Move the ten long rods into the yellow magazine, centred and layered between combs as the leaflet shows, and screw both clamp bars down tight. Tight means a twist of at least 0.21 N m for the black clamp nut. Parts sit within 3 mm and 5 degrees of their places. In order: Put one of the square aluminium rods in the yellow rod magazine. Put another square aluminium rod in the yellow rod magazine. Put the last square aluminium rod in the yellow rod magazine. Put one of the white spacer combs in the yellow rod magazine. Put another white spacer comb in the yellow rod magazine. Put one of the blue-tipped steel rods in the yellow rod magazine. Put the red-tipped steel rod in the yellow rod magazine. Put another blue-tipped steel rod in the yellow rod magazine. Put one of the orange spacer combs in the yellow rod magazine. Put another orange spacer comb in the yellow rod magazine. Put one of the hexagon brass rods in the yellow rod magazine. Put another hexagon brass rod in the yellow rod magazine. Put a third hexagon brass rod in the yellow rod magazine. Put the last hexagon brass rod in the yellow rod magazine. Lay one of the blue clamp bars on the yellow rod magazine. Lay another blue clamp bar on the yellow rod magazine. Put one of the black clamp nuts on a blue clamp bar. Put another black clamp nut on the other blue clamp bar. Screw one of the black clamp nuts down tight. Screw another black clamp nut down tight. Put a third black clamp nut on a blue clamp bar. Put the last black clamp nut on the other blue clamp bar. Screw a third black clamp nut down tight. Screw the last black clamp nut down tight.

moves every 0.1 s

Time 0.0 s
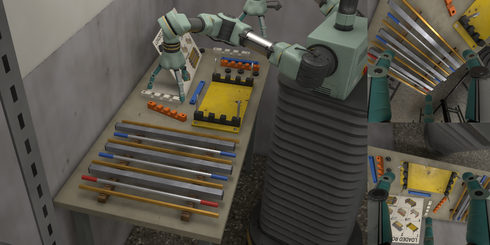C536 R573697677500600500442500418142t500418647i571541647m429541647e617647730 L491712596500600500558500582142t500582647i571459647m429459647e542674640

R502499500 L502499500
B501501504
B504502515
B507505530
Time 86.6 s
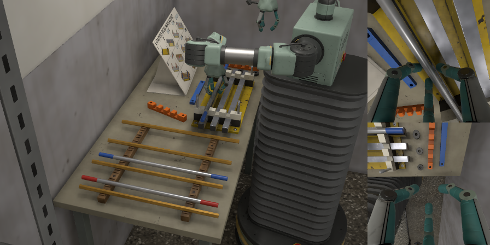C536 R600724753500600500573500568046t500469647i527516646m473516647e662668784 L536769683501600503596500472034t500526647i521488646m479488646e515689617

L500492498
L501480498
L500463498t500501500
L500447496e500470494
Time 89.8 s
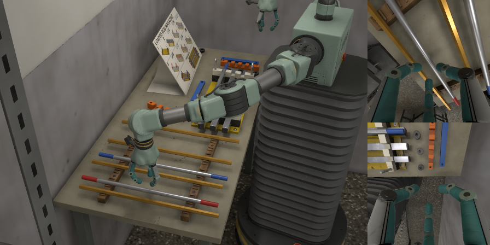C536 R599723753500600500573500568046t500469647i527516646m473516647e662667784 L469763529501600501529499596035t500526647i522487646m478487647e537687536

L499508499
hold
hold
hold
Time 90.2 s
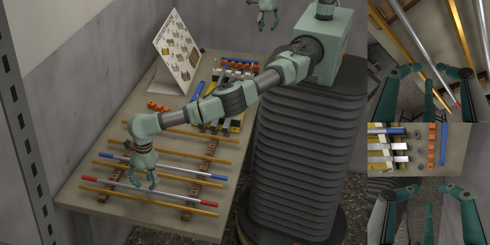C536 R600723753500600500573500568046t500469647i527516646m473516647e662667784 L469765528501600500529500596035t500526647i522487646m478487647e537688537

hold
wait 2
L502498501
L502498502
hold
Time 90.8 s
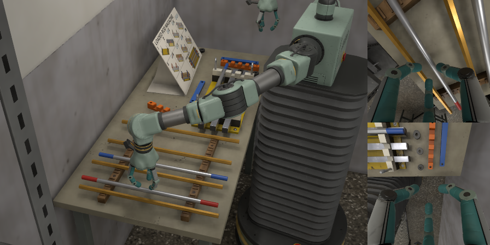C536 R600723753500600500573500568046t500469647i527516646m473516647e662667784 L469765529500600500529500596035t500526647i522487646m478487647e537688537

hold
hold
L502508501500500501500
L503518502
L503524502
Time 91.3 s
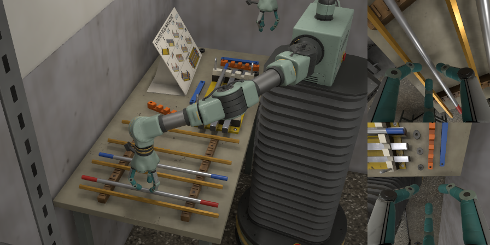C536 R600723753500600500573500568046t500469647i527516646m473516647e662667784 L469770529500600500529500596035t500526647i522487646m478487647e537690536

L502523502
L501516501
L501510500
hold
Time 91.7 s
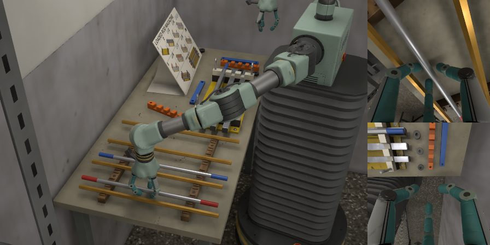C536 R599723753500600500573500568046t500469647i527516646m473516647e662667784 L469776529500600500529500596035t500526647i522487646m478487647e535693538

L502500500
hold
Lt500495500i497502500m504502500
Lt500494500i496502500
Lt500494500i496502500m504502500
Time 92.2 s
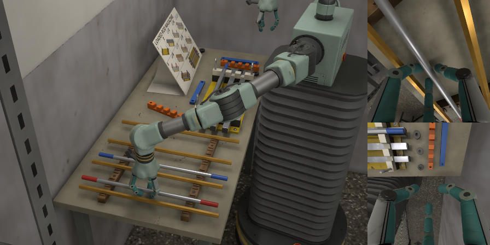C536 R600723753500600500573500568046t500469647i527516646m473516647e662667784 L469776529500600500529500596028t500521647i519489646m481489647e535693538

Lt500494500i496502500m504502500
Lt500494500i496502500m504502500
Lt500499499i496503500m504503500
Lt500500499i496503500m505503500
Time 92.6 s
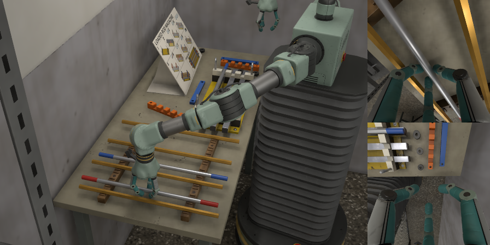C536 R600723753500600500573500568046t500469647i527516646m473516647e662667784 L469776529500600500529500596022t500519647i516490647m484490647e535693538

Li495504500m505504500
Li495504499m506504499
Li494504499m506504499
Li494504499m506504499
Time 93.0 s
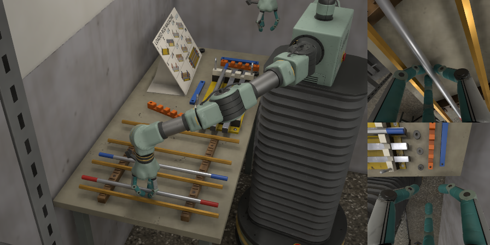C536 R599723753500600500573500568046t500469647i527516646m473516647e662667784 L469776529500600500529500596016t500520647i511492648m489492648e535693538

Li494504499m506505499
Li494505499m506505499
Li494505498m506505498
Lt500492497i491507494m509507494
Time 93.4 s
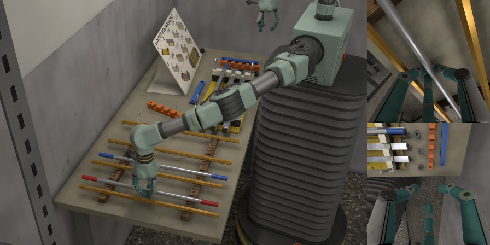C536 R599723753500600500573500568046t500469647i527516646m473516647e662667784 L469776529500600500529500596010t500521648i507494648m493494648e535693538

Lt500480490i479514483m521514483
Lt500471483i470519471m531519470
Lt500469481i468520469m532520468
L502494501
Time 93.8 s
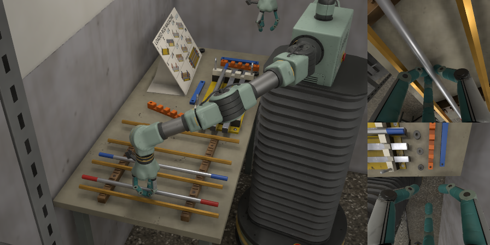C536 R599723753500600500573500568046t500469647i527516646m473516647e663668784 L469777529500600500529500596005t500519646i505496645m495496646e535694538

L502483501i469519470
L503471504
L507462516500504500500
L511459532500508500500
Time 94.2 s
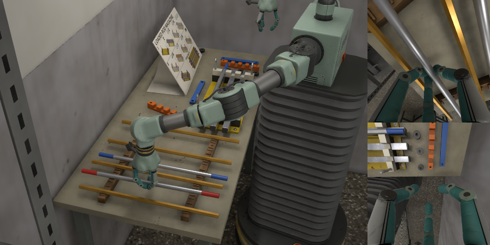C536 R599723753500600500573500568046t500469647i527516646m473516647e663668784 L470768532500600500531500595005t500518646i504495645m495496646e538690535

L516466548500513500500
L518474557500515500500
L520482561500517500500
L520484561501517500500
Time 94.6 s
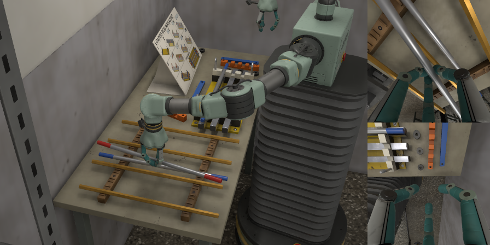C536 R599723753500600500573500568046t500469647i527516646m473516647e663668784 L476760552499600499549501587005t500518646i505496645m495496646e542685531

L520485562501517500500
L520484561501516500500e490492510
L520484562501516500500e487490513
L521484561501516499500e484489517
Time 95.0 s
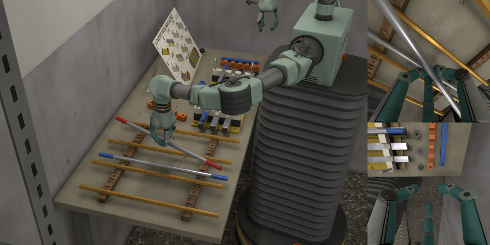C536 R599723753500600500573500568046t500469647i527516646m473516647e662668784 L483756575499600500566501575005t500518646i505496645m495496646e540683533

L522484561500517499500
L522484560500517500500
L523484560501517500500
L525484559501517500500
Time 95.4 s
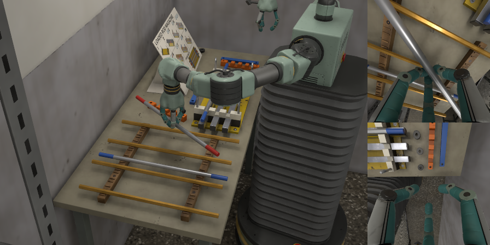C536 R599723753500600500573500568046t500469647i527516646m473516647e662668784 L491752597499600500581501559005t500518646i505496645m495496646e534680540

L527485558500517499500
L529484557500517500500
L531484556501516500500
L533484555501516500500
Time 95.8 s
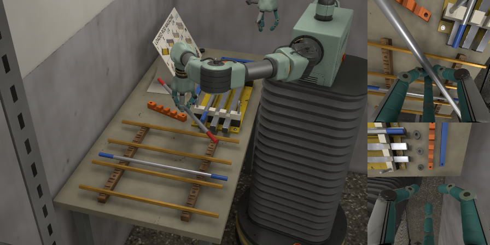C536 R599723753500600500573500568046t500469647i527516646m473516647e663668784 L502747618499600500591501541005t500518646i505496645m495496646e527676551

L535484554501517499500
L537485552500517499500
L538485551500517499500
L539485550500516500500
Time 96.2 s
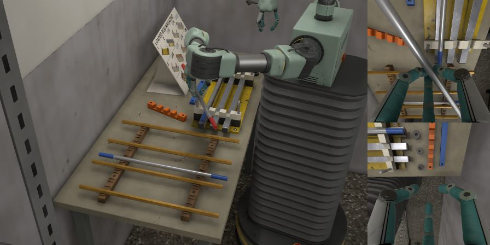C536 R600723753500600500573500568046t500469647i527516646m473516647e663668784 L515743638499600500598501520005t500518646i505496645m495496645e520672566

L539484550501516500500
L540484550501516500500
L539485550501517499500
L539485550500517499500
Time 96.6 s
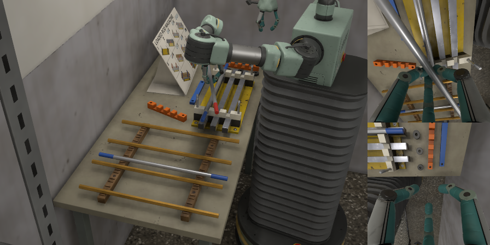C536 R600723753500600500573500568046t500469647i527516646m473516647e663668784 L529739656499600500600501499005t500518646i505496645m495496646e516669585

L539487550500517499500
L539490549501516500500
L537503546501515500500
L532519539501514500500
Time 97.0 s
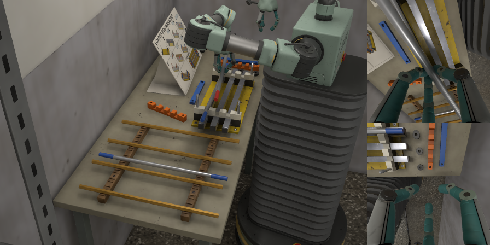C536 R600724753500600500573500568046t500469647i527516646m473516647e663668784 L543738675499600500598501479005t500518646i505496645m495496645e516666608

L523537526500510500500
L512546514
L505544503501502499500m531519470
L501534499
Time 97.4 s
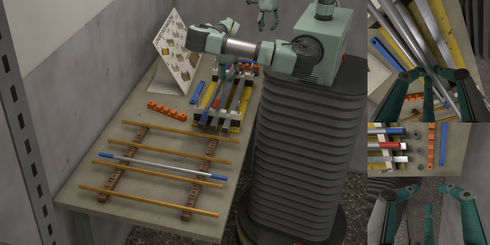C536 R600724753500600500573500568046t500469647i527516646m473516647e662668784 L548755680500600500596500471004t500518646i505496645m495496645e516677620

L501520498
L501510498
L501503499
hold
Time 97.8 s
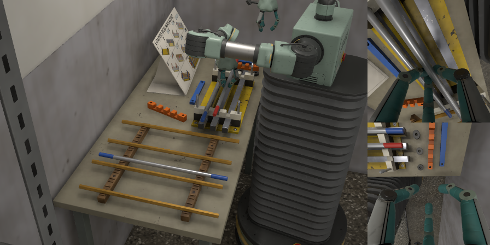C536 R600724753500600500573500568046t500469647i527516646m473516647e663668784 L548760680500600501596500471004t500518646i505496645m495496645e516681620

hold
hold
hold
hold
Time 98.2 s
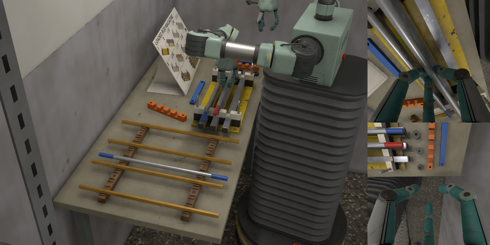C536 R600724753500600500573500568046t500469647i527516646m473516647e663668784 L548760680500600501596500471004t500518646i505496645m495496645e516682620

L501496498
L500496497
hold
hold
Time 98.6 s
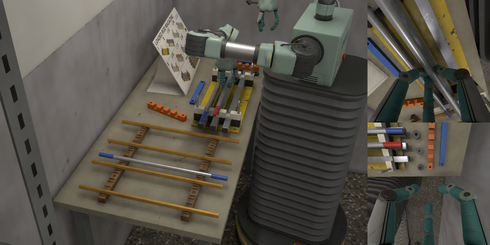C536 R600724753500600500573500568046t500469647i527516646m473516647e663668784 L547760680500600501596500471004t500518646i505496645m495496645e516681620

hold
L499503498499500500500
L498510498
L498513498
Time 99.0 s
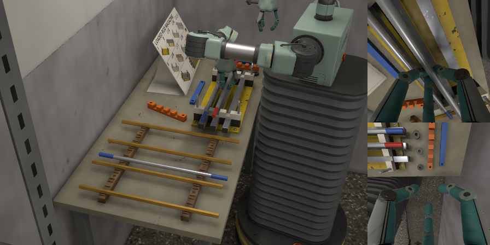C536 R600724753500600500573500568046t500469647i527516646m473516647e663668784 L547763680500600500596500471004t500518646i505496645m495496645e516683620

L499511499
L501509499
L501510499
L501508499
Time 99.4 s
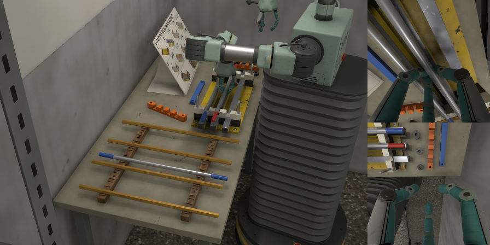C536 R600724753500600500573500568046t500469647i527516646m473516647e663668784 L547768680500600500596500471004t500518646i505496645m495496645e516686621

L501505499
L500501499
hold
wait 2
L501500499t500474485i473516475m528516474
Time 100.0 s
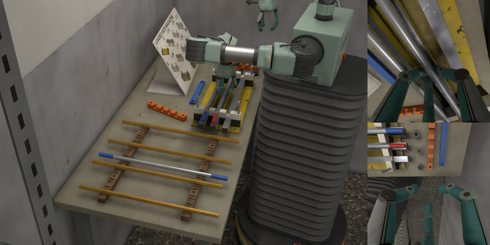C536 R600724753500600500573500568046t500469647i527516646m473516647e662668784 L547769680500600500596500471003t500518646i505497645m495497645e516688621

Lt500486493i489507489m512507489
Lt500501499i509495499m492495499
Lt500508501i516490502m484490502
Lt500509502i515492503
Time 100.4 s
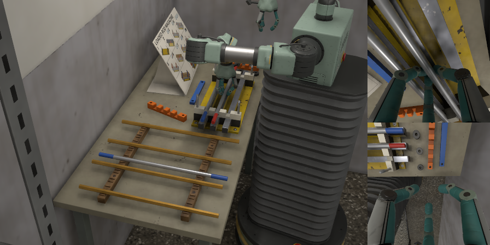C536 R600724753500600500573500568046t500469647i527516646m473516647e662668784 L547770680500600500596500471015t500520646i511493644m489493644e516688621

Lt500507501i511494502m489494502
Lt500502501i505498501
L500499498t500499500i502499500
L500492498
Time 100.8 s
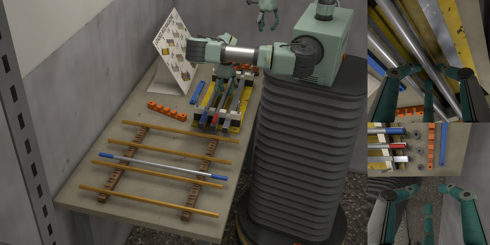C536 R600724753500600500573500568046t500469647i527516646m473516647e662668784 L547770680500600500596500471034t500525647i521488646m479487646e516688621

L500480498
L498471488t500501499i501499500m499500500
L494469469
L489476448t500501500
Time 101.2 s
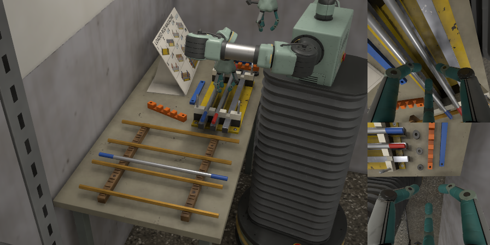C536 R600724753500600500573500568046t500469647i527516646m473516647e662668784 L546761676500600500596500471035t500525646i522487646m478487646e515682616

L484487433
L482496425500499500500
L480499423500498500500
L478499424499494500500
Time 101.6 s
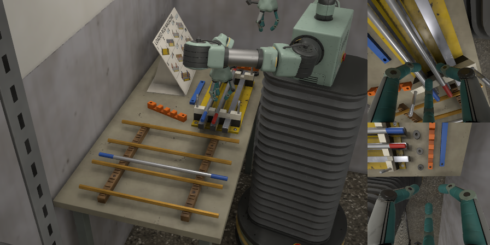C536 R600723753500600500573500568046t500469647i527516646m473516647e662668784 L539758650500600501596500472036t500526647i523487646m478487646e514678588

L475499426499490500500
L472499428499485500500
L468499430499480500500
L463499431499474500500
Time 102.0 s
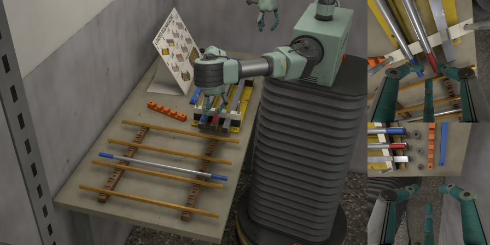C536 R600723753500600500573500568046t500469647i527516646m473516647e663668784 L528758624500600500599500489036t500526647i523487646m478487646e523678557

L459499433499469500500
L456499436500465501500
L455499439499462501500
L454499441499460500500
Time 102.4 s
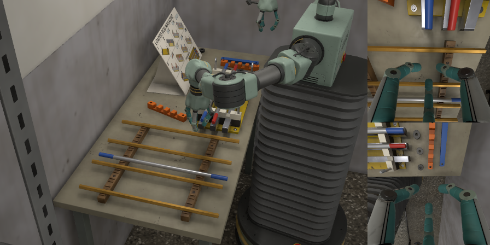C536 R600723753500600500573500568046t500469647i527516646m473516647e662668784 L512758600500600500595500532036t500526647i523487646m478487646e537682536

L454498443499460500500e517502483
L453498443499460501500
L453498443499460501500
L455500444499461501500
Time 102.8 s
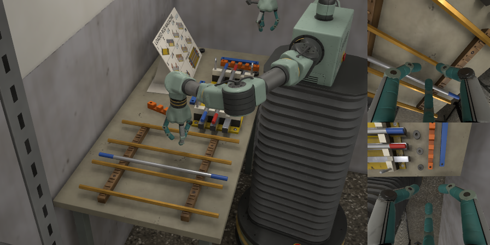C536 R600723753500600500573500568046t500469647i527516646m473516647e662668784 L494758579500600500567500574036t500526647i523487646m478487646e543683530

L459501448500463501500
L466506457499470501500
L477513471499479501500
L488516485499489501500
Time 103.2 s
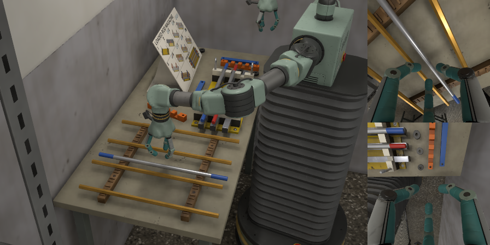C536 R599723753500600500573500568046t500469647i527516646m473516647e662668784 L481761562501600500532500595036t500526647i523487646m478487646e542684531

L495514494500495501500
L499508498
hold
R502499500
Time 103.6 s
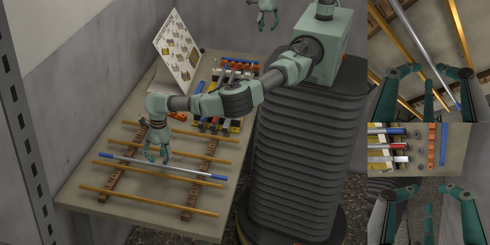C536 R600723753500600500573500568046t500469647i527516646m473516647e662668784 L479765560500600500528500596036t500526647i523487646m478487646e541686532

hold
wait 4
L502498502
hold
hold
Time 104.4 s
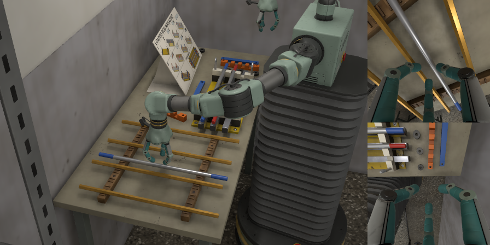C536 R600723753500600500573500568046t500469647i527516646m473516647e663668784 L479765561500600500528500596036t500526647i523487646m478487646e541686532

hold
L502509501
L502519501
L502525501
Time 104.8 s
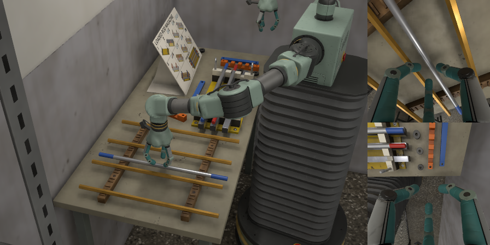C536 R600723753500600500573500568046t500469647i527516646m473516647e663668784 L480770561500600500528500596036t500526647i523487646m478487646e540687533

L501523501
L501517501
L502510500
L502503500
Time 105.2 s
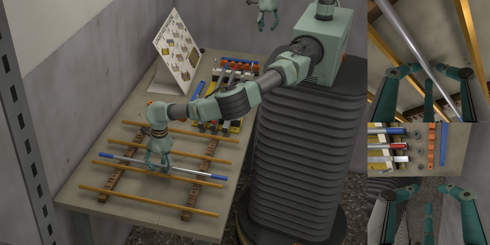C536 R600723753500600500573500568046t500469647i527516646m473516647e663668784 L480776561500600500528500596036t500526647i523487646m478487646e539689534

hold
L501499500
Lt500496500i497502500m503502500
Lt500495500i496503500m504502500
Lt500495500m504502500
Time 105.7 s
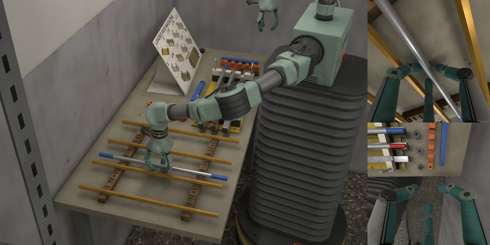C536 R600723753500600500573500568046t500469647i527516646m473516647e663668784 L480776561500600500528500596030t500523647i521488646m480488647e539689534

Lt500495500i496502500m504502500
Lt500495500i496502500m504502500
Lt500495500i496502500m504503500
Lt500500499i496503500m504503500
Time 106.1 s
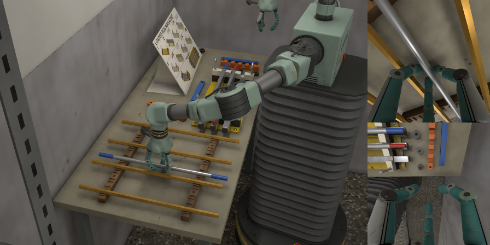C536 R600723753500600500573500568046t500469647i527516646m473516647e663668784 L480776561500600500528500596022t500518647i517490647m483490647e539689534

Li495503500m505503500
Lt500501499i495504499m505504499
Li494504499m506504499
Li495504499m506504499
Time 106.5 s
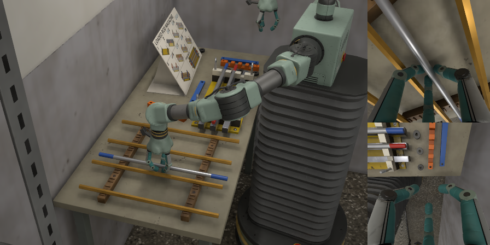C536 R600723753500600500573500568046t500469647i527516646m473516647e663668784 L480777561500600500528500596018t500520647i513492647m487492647e539689534

Li495504499m506504499
Li495504499m506505499
Lt500499500i495504499m505505499
Li495504499m505505499
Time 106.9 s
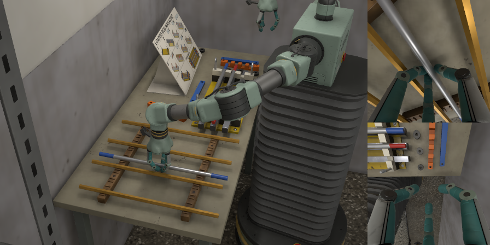C536 R600723753500600500573500568046t500469647i527516646m473516647e663668784 L480777561500600500528500596012t500521647i509494647m492494648e539689534

Li498503498m502503498
Lt500487494i486510490m515510489
Lt500476488i474516478m527517477
L501495501t500470482i467520468m534521467
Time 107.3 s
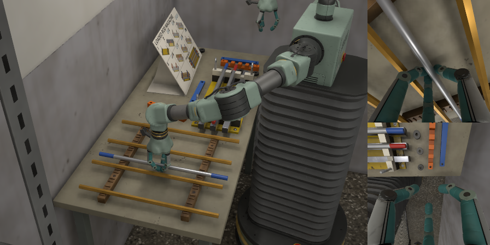C536 R599723753500600500573500568046t500469647i527516646m473516647e663668784 L480777561500600500528500596006t500519646i506495646m495496646e539689534

L502484501m532520468
L502470501
L501454501i469519470
L501441501500501500500
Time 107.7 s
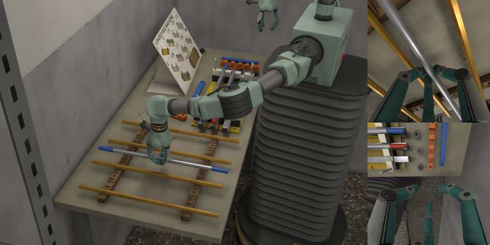C536 R599723753500600500573500568046t500469647i527516646m473516647e663668784 L480767561500600500528500596004t500519646i505496645m496496646e541687532

L503434504e504480497
L506434508500503500500
L513441519500507500500
L521451530500512500500
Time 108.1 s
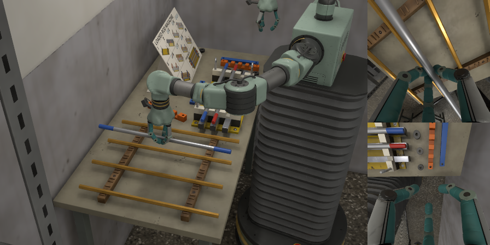C536 R600723753500600500573500568046t500469647i527516646m473516647e663668784 L481747564500600500532500595004t500518646i505496645m496496646e544681530

L529467542500516500500
L534480548500518500500
L536491552500519499500
L536494552500520499500
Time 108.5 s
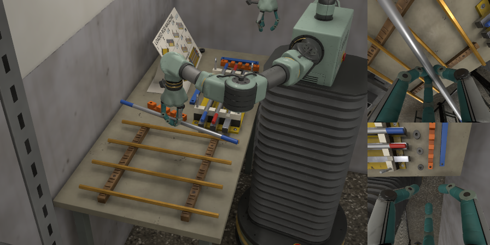C536 R600723753500600500573500568046t500469647i527516646m473516647e663668784 L494739582500600499554501584004t500519646i505496645m496497646e543678531

L536497552500521499500
L536496552500520500500e483490518
L537496552501520500500e480488524
L537496552501520500500e478489527
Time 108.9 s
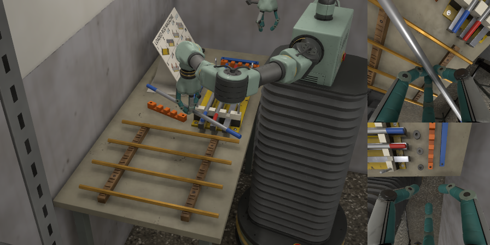C536 R599723753500600500573500568046t500469647i527516646m473516647e663667784 L507740602499600499574501567004t500519646i505496645m496497646e537675537

L537496552501520499500e476490531
L536496552501520499500e474489537
L536496552501520500500e474489541
L536497551500520500500e473490547
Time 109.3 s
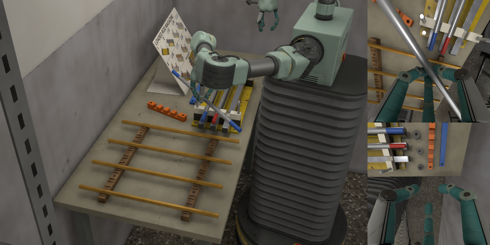C536 R600723753500600500573500568046t500469647i527516646m473516647e663667784 L520739621499600499589501546004t500519646i505496645m496497646e528671550

L536497551500520500500e474491552
L536496552501520499500e476491556
L536496552501520499500e479493560
L536496551501520499500e482495562
